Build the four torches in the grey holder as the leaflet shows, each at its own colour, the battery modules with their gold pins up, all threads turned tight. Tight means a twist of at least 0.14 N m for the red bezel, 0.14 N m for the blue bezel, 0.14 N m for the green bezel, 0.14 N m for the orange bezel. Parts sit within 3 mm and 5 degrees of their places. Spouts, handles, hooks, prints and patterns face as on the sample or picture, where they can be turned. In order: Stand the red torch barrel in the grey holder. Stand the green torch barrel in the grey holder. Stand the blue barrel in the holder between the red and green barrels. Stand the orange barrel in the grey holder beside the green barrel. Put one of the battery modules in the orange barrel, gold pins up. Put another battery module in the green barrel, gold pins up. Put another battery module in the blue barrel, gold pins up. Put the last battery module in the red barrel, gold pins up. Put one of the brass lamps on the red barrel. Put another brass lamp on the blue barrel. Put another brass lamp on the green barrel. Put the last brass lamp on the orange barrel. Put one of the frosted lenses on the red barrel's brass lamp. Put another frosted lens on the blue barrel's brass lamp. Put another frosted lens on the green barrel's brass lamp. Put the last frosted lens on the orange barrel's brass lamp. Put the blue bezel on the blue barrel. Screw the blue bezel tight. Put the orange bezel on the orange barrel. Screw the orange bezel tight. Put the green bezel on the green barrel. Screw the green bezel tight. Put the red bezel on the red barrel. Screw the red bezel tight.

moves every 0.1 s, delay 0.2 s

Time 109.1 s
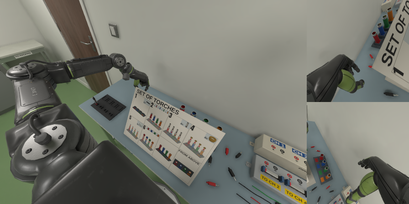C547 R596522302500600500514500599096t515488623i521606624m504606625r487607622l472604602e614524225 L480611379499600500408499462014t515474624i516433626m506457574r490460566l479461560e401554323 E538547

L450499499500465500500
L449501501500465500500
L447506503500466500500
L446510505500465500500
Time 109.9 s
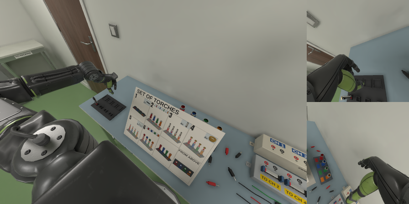C547 R596522303500600500514500599096t515488623i521606624m504606625r487607622l472604602e614525226 L435615383500600500489500401014t515474624i516433626m506457574r490460566l479461560e385554299 E538547

L454511505500466501500
L457510504501466500500
L460510502501467500500
L464510501500470501500
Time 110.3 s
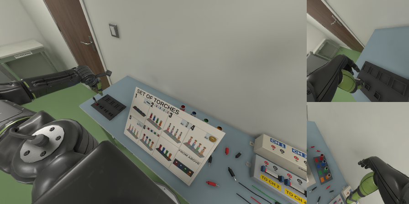C547 R596522303500600500514500599096t515488623i521606624m504606625r487607622l472604602e614525226 L413621386500600499541499409014t515474624i516433626m506457574r490460566l479461560e385555299 E538547

L475512501500478501500
L487513500500488500500
L495507498500495500500
L499501498
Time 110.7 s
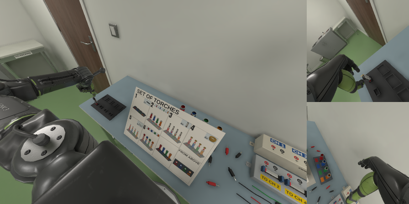C547 R596522302500600500514500599096t515488623i521606624m504606625r487607622l472604602e614525226 L398627388500600500576500435014t515474624i516433626m506457574r490460566l479461560e387555303 E538547

hold
hold
hold
hold
